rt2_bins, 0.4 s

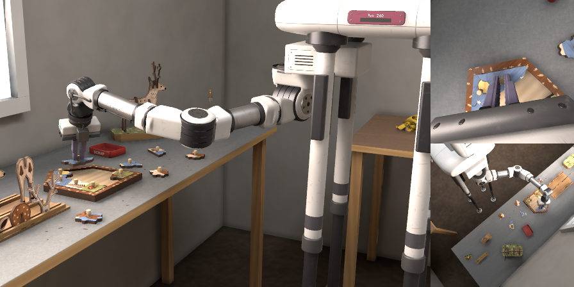R 814 297 919, 28 -21 -94, -59 -81 0, 10. Base. Camera -262 1586 1385, 42 -87 -25, -90 -43 1

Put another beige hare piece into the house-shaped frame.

0 128 128 122 128 128 126 254 128 128 128
